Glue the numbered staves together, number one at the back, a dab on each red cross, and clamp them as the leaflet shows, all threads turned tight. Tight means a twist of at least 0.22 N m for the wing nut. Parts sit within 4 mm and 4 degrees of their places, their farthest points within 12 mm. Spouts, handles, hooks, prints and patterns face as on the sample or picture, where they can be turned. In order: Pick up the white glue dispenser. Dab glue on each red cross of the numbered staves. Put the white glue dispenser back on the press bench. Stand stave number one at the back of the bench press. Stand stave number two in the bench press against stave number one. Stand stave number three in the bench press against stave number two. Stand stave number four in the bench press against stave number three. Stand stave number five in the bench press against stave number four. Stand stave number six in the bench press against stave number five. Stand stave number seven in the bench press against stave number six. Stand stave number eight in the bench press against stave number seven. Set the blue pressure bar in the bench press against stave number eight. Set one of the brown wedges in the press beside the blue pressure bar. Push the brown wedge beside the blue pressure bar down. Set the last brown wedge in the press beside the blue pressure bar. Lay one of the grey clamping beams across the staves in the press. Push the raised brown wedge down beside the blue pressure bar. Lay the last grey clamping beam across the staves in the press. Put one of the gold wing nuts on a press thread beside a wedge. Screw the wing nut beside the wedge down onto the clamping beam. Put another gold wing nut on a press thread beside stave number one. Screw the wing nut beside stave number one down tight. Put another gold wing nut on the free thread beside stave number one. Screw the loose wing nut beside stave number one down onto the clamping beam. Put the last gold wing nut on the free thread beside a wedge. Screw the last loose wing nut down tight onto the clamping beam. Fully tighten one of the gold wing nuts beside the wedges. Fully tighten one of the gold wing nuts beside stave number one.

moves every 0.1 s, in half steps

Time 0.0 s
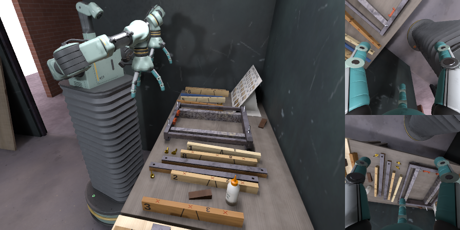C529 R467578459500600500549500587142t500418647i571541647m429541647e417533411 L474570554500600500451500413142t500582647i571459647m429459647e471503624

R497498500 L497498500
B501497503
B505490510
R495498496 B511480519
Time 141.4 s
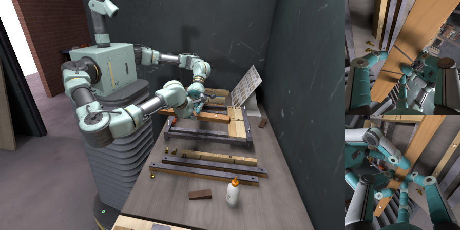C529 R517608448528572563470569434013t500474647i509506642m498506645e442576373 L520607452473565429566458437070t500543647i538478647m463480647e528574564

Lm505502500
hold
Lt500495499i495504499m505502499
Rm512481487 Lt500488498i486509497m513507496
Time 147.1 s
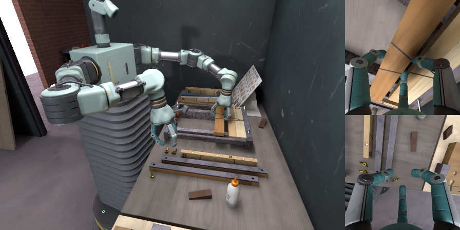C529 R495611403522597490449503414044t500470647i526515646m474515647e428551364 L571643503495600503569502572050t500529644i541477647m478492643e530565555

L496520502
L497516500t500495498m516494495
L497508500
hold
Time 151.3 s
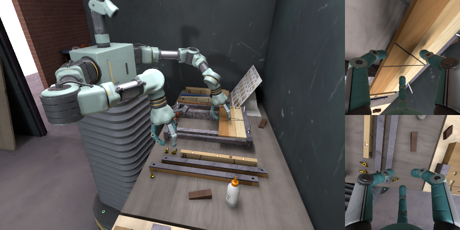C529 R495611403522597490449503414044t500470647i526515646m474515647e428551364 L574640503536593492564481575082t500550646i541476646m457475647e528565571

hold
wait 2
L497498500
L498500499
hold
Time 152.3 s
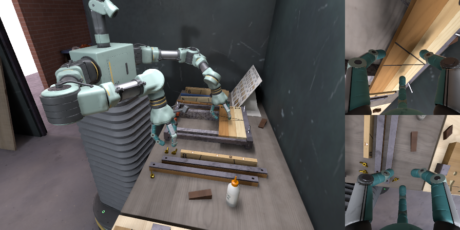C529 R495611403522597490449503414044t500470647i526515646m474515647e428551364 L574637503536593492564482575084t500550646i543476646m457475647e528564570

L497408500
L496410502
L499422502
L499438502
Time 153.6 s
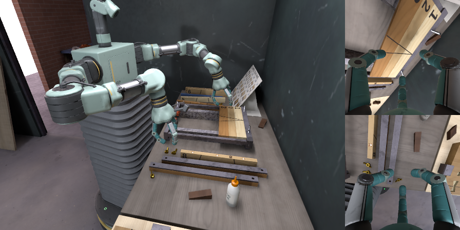C529 R496612409522597491448504414044t500470647i526515646m474515647e430551373 L575618509536593493564481574084t500550646i543476646m457475647e530553582

B492544500
B494534499
B497518499
hold
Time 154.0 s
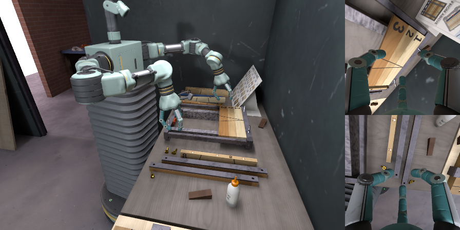C529 R502610429522597489449501414044t500470647i526515646m474515647e433551387 L580620529535593491564483575084t500550646i543476646m457475647e534553595

hold
L495494489501500498500
hold
hold
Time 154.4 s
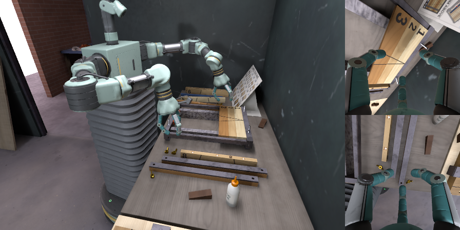C529 R500612423522597491448503414044t500470647i526515646m474515647e433551386 L579619522536593493564481574084t500550646i543476646m457475647e534553594

hold
hold
hold
hold
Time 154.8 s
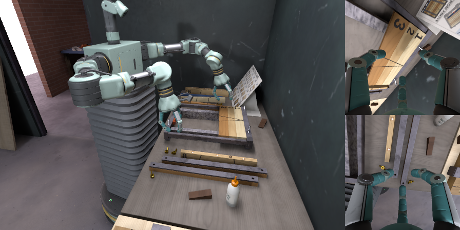C529 R501611426522597490448502414044t500470647i526515646m474515647e433551387 L580619526536593492564482575084t500550646i543476646m457475647e534553595

hold
hold
L496498549510526503500t500494500i495503500m505503500
L494498597520552503500t500488500i489506500m510506500
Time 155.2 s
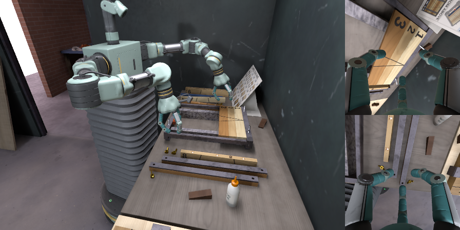C529 R500611425522597490448503414044t500470647i526515646m474515647e433551386 L579619526535593492568480571082t500549646i542476646m458475647e533553596

L491498627526568504500t500488500m510506500
L490498629526572504500t500488500i490506500m510506500
L491500627526574504500t500496500i497502500m504503500
L492502626524574505500t500489497i486508496m514509496
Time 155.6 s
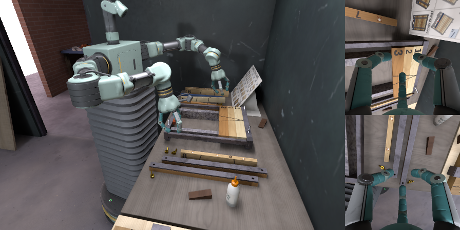C529 R500611426522597490448503414044t500470647i526515646m474515647e433551386 L578619551529595493592474530055t500535647i531482646m469482647e525550615

L491504625524574505500t500497500i497501500m503502500
L491506625522574506500i498501500m502501500
L491508625522574506500t500485495i482510492m519511492
L492510626520574507500t500499501i500500501m500500501
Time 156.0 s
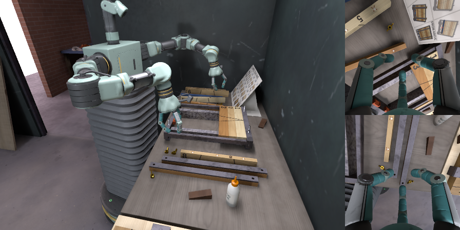C529 R501611425522597490448503414044t500470647i526515646m474515647e433551386 L576621574522597495595477480038t500528645i523487645m477487645e516550629

L491514625520576507500t500489497i487508495m514508495
L491516625518576506500t500508503i510495504m490494504
L490520622517578507500
L490522622514576508500
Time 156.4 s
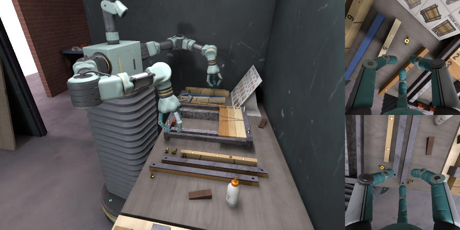C529 R501611425522597490448503414044t500470647i526515646m474515647e433551386 L575625598515599496575486435036t500527646i522488645m478487646e507553638

L492526620514578508500e477504518
L492532620512578507500
L492536616511578508500
L491542615510576507500
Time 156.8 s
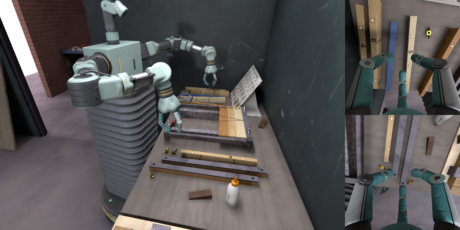C529 R501611425522597490448503414044t500470647i526515646m474515647e433551386 L573631621508600498535495406044t500530647i526485646m474485647e502554642

L490550612509576509500
L491554607507576508500
L494552590506568509500
L495544568504554505500
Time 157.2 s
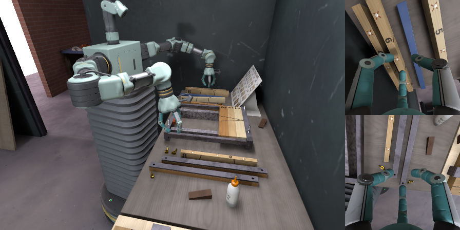C529 R501611426522597490448503414044t500470647i526515646m474515647e433551386 L572642642502600499488499401044t500530647i526485646m474485647e504557640

L496526536502532504500
L497508515502514501500
L497496500
hold
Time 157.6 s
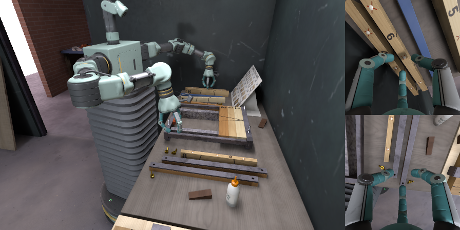C529 R501611425522597490448503414044t500470647i526515646m474515647e433551386 L572645646500600500474500403044t500530647i526485646m474485647e506559638

hold
hold
L497514498
L497530498
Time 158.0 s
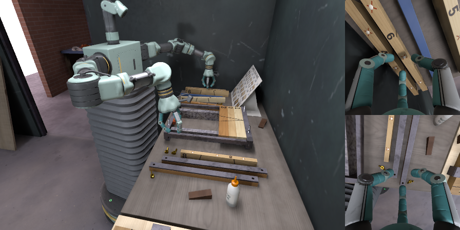C529 R501611425522597490448503414044t500470647i526515646m474515647e433551386 L571646646500600500474500403044t500530647i526485646m474485647e507559638

L497540498
L497538498
L497524498
hold
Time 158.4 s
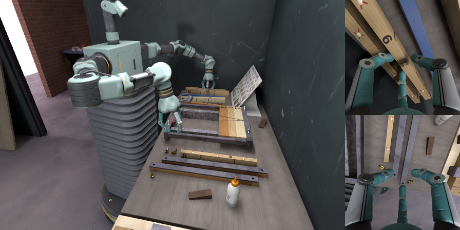C529 R501611425522597490448503414044t500470647i526515646m474515647e433551386 L571654646500600500474500403044t500530647i526485646m474485647e509563636

hold
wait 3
L497494498
hold
L497494498
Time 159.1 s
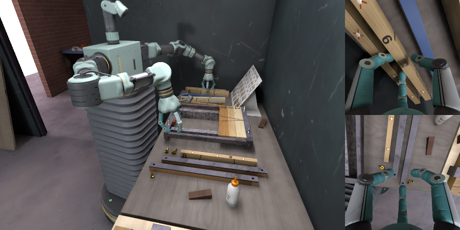C529 R501611425522597490448503414044t500470647i526515646m474515647e433551386 L571654646500600500474500403044t500530647i526485646m474485647e509563636

L497494498
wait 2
Lt500495500i496502500m504503500
hold
Lt500495500i496502500m505503500
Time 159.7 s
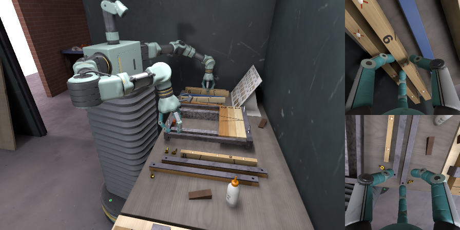C529 R501611425522597490448503414044t500470647i526515646m474515647e433551386 L571653646500600500474500403037t500526647i523486646m477486647e509563636

Lt500495500i496502500m505503500
Lt500495500i496502500m505503500
Lt500495500i496502500m505503500
Lt500501500i501500500m505504499
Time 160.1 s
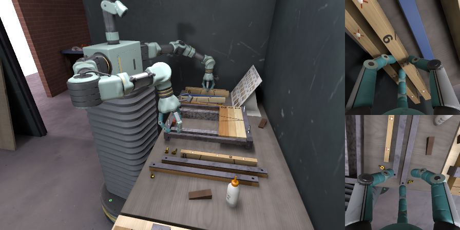C529 R501611425522597490448503414044t500470647i526515646m474515647e433551386 L571653646500600500474500403031t500522647i520487647m480487648e509563636

Lm506505499
Lt500501499m506505499
Lm505505499
Lm505505499
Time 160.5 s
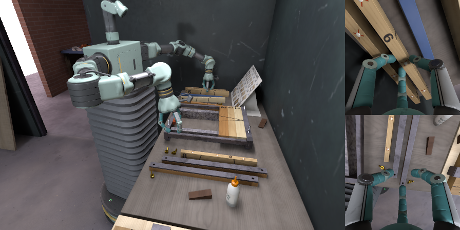C529 R501611425522597490448503414044t500470647i526515646m474515647e433551386 L571653646500600500474500403030t500525647i522487647m485490648e509563636

Lm506505499
hold
Lm504504499
Lt500492497i492505497m508507495
Lt500485494i484510492m516512489
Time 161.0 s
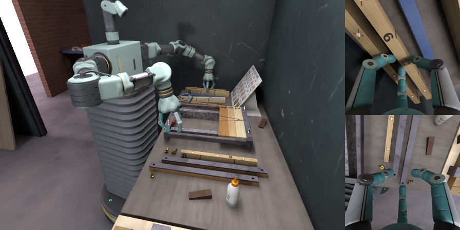C529 R501611425522597490448503414044t500470647i526515646m474515647e433551386 L571653646500600500474500403027t500525647i521488646m488491648e509563636

Lt500481491i479512488m521515484
Lt500481492i486509492m516515487
L497492498t500479491i493508496m509515491
L495488496t500481492i491508495m513514490
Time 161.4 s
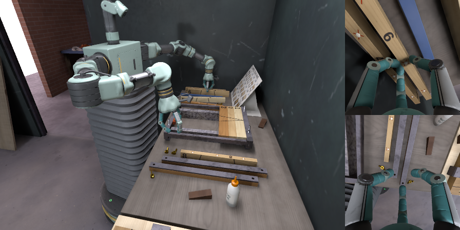C529 R501611425522597490448503414044t500470647i526515646m474515647e433551386 L571653646500600500474500403014t500524646i509492641m497492643e509563636

L493486485
L488488472
L490494466
L490500476
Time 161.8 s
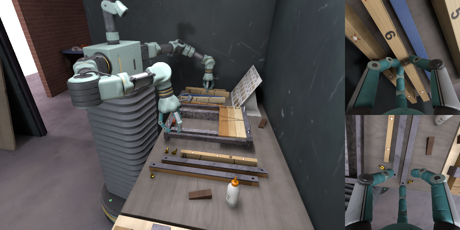C529 R501611425522597490448503414044t500470647i526515646m474515647e433551386 L570652642500600500474500403014t500524647i510492642m498492644e507561638

L494502488
hold
hold
hold
L498496499t500486494i492506495m510510492
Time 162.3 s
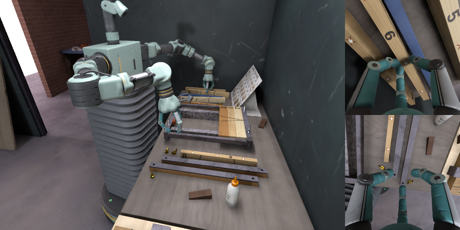C529 R501611425522597490448503414044t500470647i526515646m474515647e433551386 L570653641500600500474500403014t500524647i510492642m498492644e507561638

Lt500495499i497502499m503504498
Lt500501500i501500500m499500500
Lt500502500i502499500m498499500
Lt500503499i503499500m497499500
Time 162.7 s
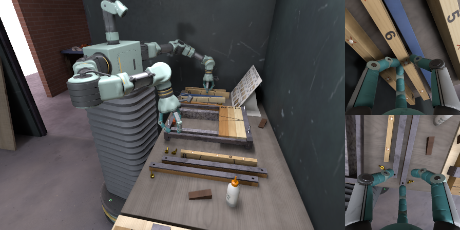C529 R501611425522597490448503414044t500470647i526515646m474515647e433551386 L570653641500600500474500403019t500527647i511491642m496490644e507561637

Lt500503499i504498500m496498500
Lt500508499i511495502m480493501
Lt500504500i512495503m476491501
Lt500500501i510496503m477494501
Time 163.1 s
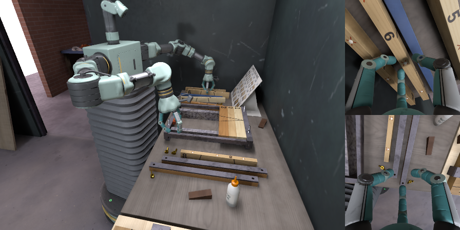C529 R501611425522597490448503414044t500470647i526515646m474515647e433551386 L570653641500600500474500403041t500533646i521486645m478484645e507561637

Lt500497500m491499501
L496494499t500498500m499502501
L496484499i502500501m503502501
L496472499
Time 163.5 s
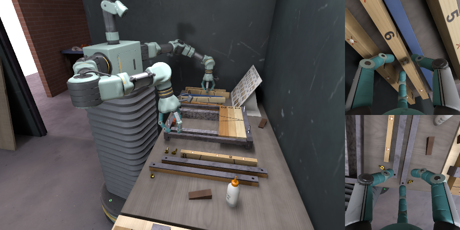C529 R501611425522597490448503414044t500470647i526515646m474515647e433551386 L570652641500600500474500403045t500530647i525485646m473484646e507561638

L497462498
L496458505503500500500
L490470537510502497500
L485486571516504495500
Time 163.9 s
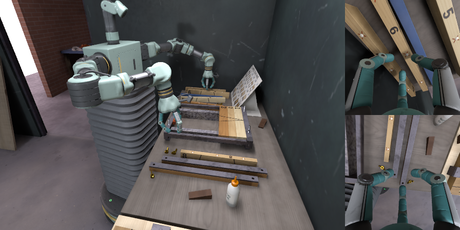C529 R501611425522597490448503414044t500470647i526515646m474515647e433551386 L569646645501600504474504404044t500530647i526485647m474485646e505559640

L483498584519504494500
L487500572519502494500
L491498543
hold
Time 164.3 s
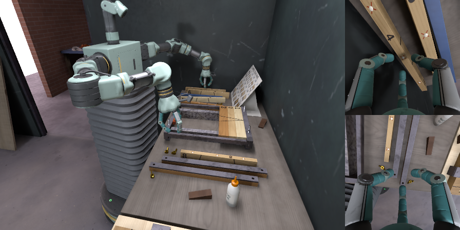C529 R501611426522597490448503414044t500470647i526515646m474515647e433551386 L568647657504599513473514405044t500530647i526485647m474485646e501559643

L497496500
hold
hold
L498516503500502500500
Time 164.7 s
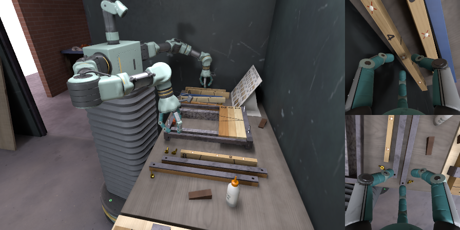C529 R501611425522597490448503414044t500470647i526515646m474515647e433551386 L568647657504599513473514405044t500530647i526485647m474485646e501559643

L497536508
L497546508
L499540504
L499524502
